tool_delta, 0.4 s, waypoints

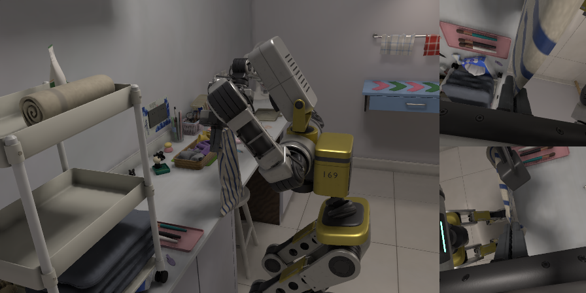R 28 439 1319, -18 88 -45, -93 0 37, 2. L -44 465 1139, -18 88 -44, 93 0 -37, 2. Base. Camera 1492, -2 37 93, 100 6 0

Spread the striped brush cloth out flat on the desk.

R489522519500500500498 L510479519500500500498 B500500500
